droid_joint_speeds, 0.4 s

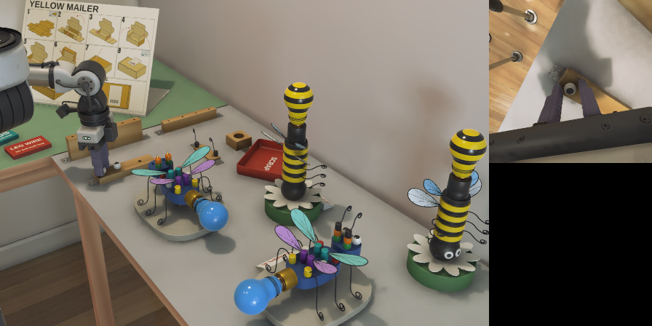R joints -107 85 104 141 -77 -85 11, 483 173 794, 0 -1 -100, 72 69 -1, 26. Torso joints 614. Base. Camera 31 -945 1493, 53 68 -51, 79 -62 0

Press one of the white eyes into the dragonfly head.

[0.00, 0.01, -0.02, 0.01, -0.02, -0.01, 0.00, 1.00, 0.000, 0.000, 0.000, 0.000]
